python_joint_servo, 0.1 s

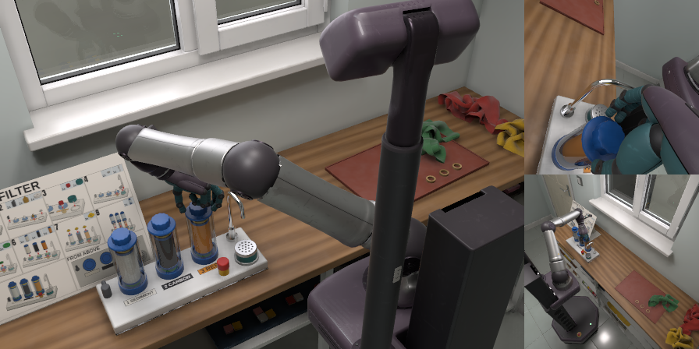R joints -64 53 -48 65 11 101 132, 474 261 998, 0 0 -100, -37 -93 0, 58, tips 14 10 125, 24 83 125, 7 83 125, -10 40 65, -21 39 59. Torso joints 666. Base. Camera -507 595 1868, 70 -37 -61, -49 -87 -4
arm.servo_j([-1.120, 0.933, -0.837, 1.140, 0.187, 1.771, 2.311])
arm.gripper.move(0.058)
arm.move_thumb(0.014, 0.010, 0.125)
arm.move_index(0.024, 0.083, 0.125)
arm.move_middle(0.007, 0.083, 0.125)
arm.move_ring(-0.010, 0.040, 0.065)
arm.move_little(-0.021, 0.039, 0.059)
torso.move(0.666)
base.move(0.000, 0.000, 0.000)

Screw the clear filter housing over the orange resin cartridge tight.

arm.servo_j([-1.092, 0.888, -0.778, 1.116, 0.132, 1.805, 2.335])
arm.gripper.move(0.080)
arm.move_thumb(0.015, -0.001, 0.124)
arm.move_index(0.024, 0.094, 0.125)
arm.move_middle(0.007, 0.094, 0.125)
arm.move_ring(-0.010, 0.040, 0.066)
